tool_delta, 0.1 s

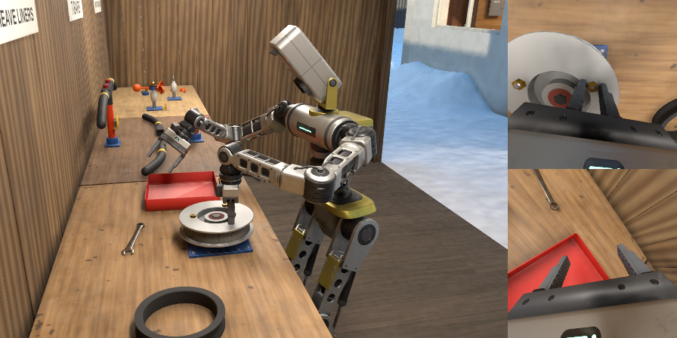R -349 583 1723, -60 71 -37, -80 -54 26, 88. L -67 646 1365, 0 100 -1, 1 -1 -100, 25. Base. Camera 753, 0 33 94, 100 0 0

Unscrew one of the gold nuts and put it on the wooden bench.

R500500500 L500500500500500556500 B500500500
